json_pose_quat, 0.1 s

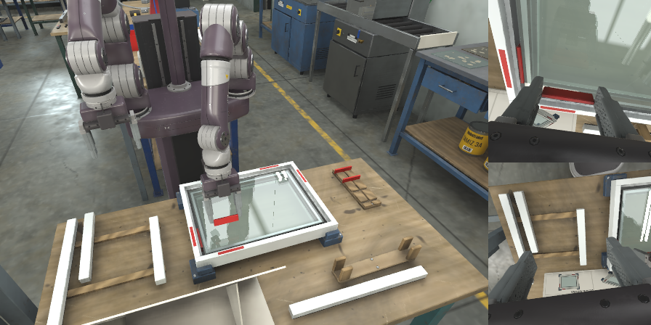R 333 -247 310, 0 0 -100, 0 100 0, 94. L 479 -23 115, 26 -2 -97, 9 100 0, 69. Base. Camera 1036 -189 741, -73 30 -61, 39 92 -1
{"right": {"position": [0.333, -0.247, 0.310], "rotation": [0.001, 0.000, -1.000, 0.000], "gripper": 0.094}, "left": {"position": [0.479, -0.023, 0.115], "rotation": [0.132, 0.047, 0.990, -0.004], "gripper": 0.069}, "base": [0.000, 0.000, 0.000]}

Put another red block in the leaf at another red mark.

{"left": {"position": [0.486, -0.035, 0.111], "rotation": [0.133, 0.047, 0.990, -0.008], "gripper": 0.059}}
